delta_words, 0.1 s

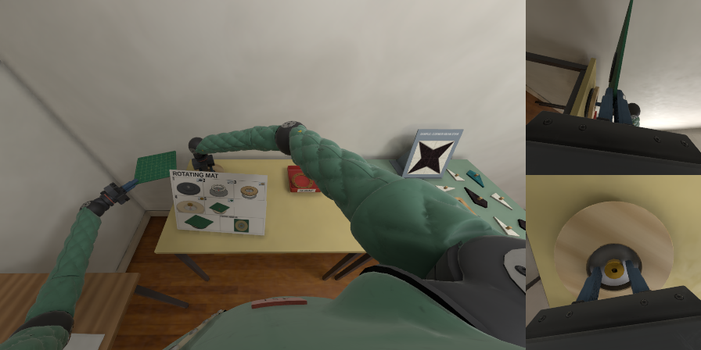R -319 769 686, 0 100 0, 95 0 32, 43. L -670 727 590, 58 0 82, 0 -100 0, 5. Base. Head -14 48. Camera 814, 0 75 66, 100 -1 0

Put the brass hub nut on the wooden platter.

R right 0 ccw 27 L up 1 tipaway 1 close 5 B500500500
